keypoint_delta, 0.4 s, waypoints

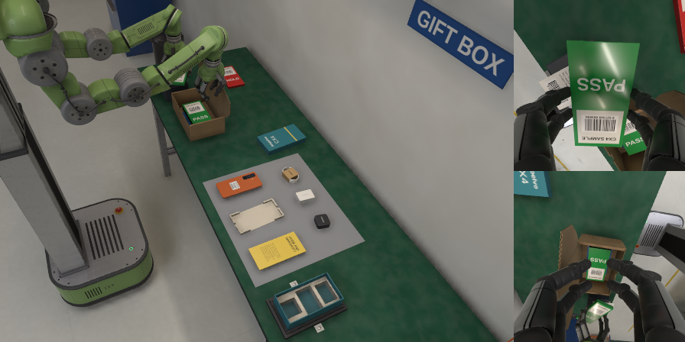R -131 892 1233, -11 98 18, -81 2 -59, 21, tips 18 -19 146, 18 19 146, -18 19 146, -18 -19 147. L -301 995 1525, 1 100 1, 100 0 -4, 81, tips 18 51 147, 18 -47 147, -18 -47 147, -18 50 147. Base. Camera 1133, 4 73 68, 100 -5 0

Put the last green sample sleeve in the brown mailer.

R581486503498495514484493520t500500500i500500500m500500500r500500500 L556508381482499533519500472t500494500i500515499m500515499r500481499 B500500500
